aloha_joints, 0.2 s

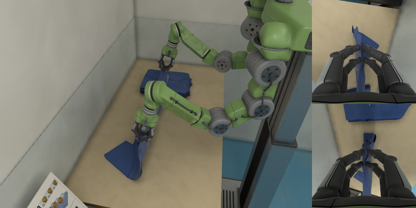R joints 15 -18 76 62 135 133 -63, 528 -302 308, 27 0 -96, -96 0 -27, 0, tips 18 -3 147, 18 12 146, -18 9 146, -18 -8 147. L joints 15 -4 50 83 122 151 -75, 529 299 309, 27 0 -96, 96 0 27, 0, tips 18 1 147, 18 -15 147, -18 -11 147, -18 5 146. Torso joints 841. Base. Camera 307 1113 1130, 15 -78 -61, -98 -19 1
[0.263, -0.076, 0.873, 1.456, 2.134, 2.628, -1.311, 0.00, 0.018, 0.001, 0.147, 0.018, -0.015, 0.147, -0.018, -0.011, 0.147, -0.018, 0.005, 0.146, 0.268, -0.307, 1.318, 1.091, 2.357, 2.323, -1.098, 0.00, 0.018, -0.003, 0.147, 0.018, 0.012, 0.146, -0.018, 0.009, 0.146, -0.018, -0.008, 0.147, 0.841, 0.000, 0.000, 0.000]

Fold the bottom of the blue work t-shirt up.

[0.264, -0.080, 0.880, 1.448, 2.119, 2.645, -1.329, 0.00, 0.018, -0.025, 0.128, 0.018, 0.025, 0.122, -0.018, 0.027, 0.122, -0.018, -0.031, 0.120, 0.271, -0.314, 1.322, 1.090, 2.356, 2.327, -1.103, 0.00, 0.018, 0.025, 0.128, 0.018, -0.026, 0.122, -0.018, -0.028, 0.121, -0.018, 0.030, 0.120, 0.841, 0.000, 0.000, 0.000]
